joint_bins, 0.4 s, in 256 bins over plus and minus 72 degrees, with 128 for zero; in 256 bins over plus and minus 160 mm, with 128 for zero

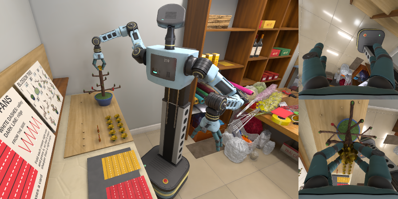R joints 41 140 -67 104 124 -71 168, 181 -613 359, 0 0 -100, -93 37 0, 21, tips 19 -18 130, 19 19 130, -19 19 131, -19 -19 131. L joints -38 43 40 139 59 -110 102, 259 397 216, 0 0 -100, 0 -100 0, 112, tips 19 66 131, 19 -66 131, -19 -66 131, -19 66 131. Torso joints 780. Base. Camera 897 556 751, -68 -57 -47, -65 76 2

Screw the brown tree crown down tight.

137 125 127 128 121 122 84 76 129 118 130 127 141 131 127 142 131 127 114 130 128 128 128 128 128 128 128 255 128 128 128 128 128 128 128 128 128 128 128 128 128 128 128 128
